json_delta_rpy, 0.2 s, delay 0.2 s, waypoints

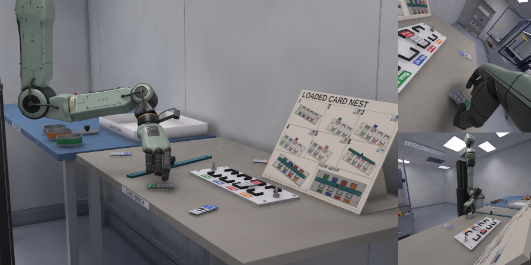R 380 -250 875, 1 -3 -100, -2 -100 2, 28, tips 22 23 129, 22 89 131, 8 52 89, -13 49 80. Base. Camera 46 -1860 1326, 26 95 -19, 96 -27 -1

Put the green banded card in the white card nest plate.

{"arm": {"position": {"x": 1.4, "y": -0.3, "z": -2.8}, "rotation": {"roll": 0.1, "pitch": 0.2, "yaw": 0.0}, "thumb": {"thumb_x": 0.0, "thumb_y": 0.1, "thumb_z": -0.1}, "index": {"index_x": -0.1, "index_y": -0.8, "index_z": -0.1}, "middle": {"middle_x": 0.0, "middle_y": 0.0, "middle_z": 0.1}, "ring": {"ring_x": 0.0, "ring_y": 0.0, "ring_z": 0.1}}}
